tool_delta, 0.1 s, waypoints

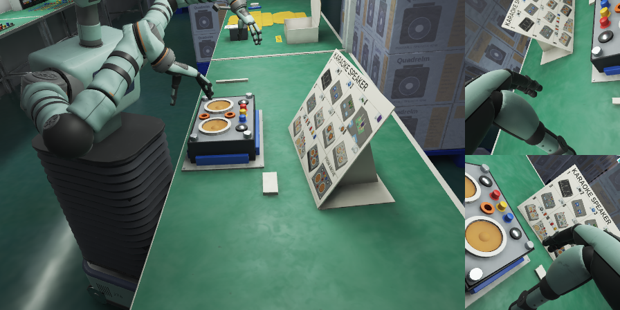R -148 380 880, 0 100 0, 96 0 29, 81, tips 13 -10 103, 18 89 104, 3 90 105. L 25 379 1386, 0 100 1, -67 -1 74, 81, tips 13 10 103, 17 -89 104, 3 -89 105. Base. Camera 612, -5 54 84, 100 9 0

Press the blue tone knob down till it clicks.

done
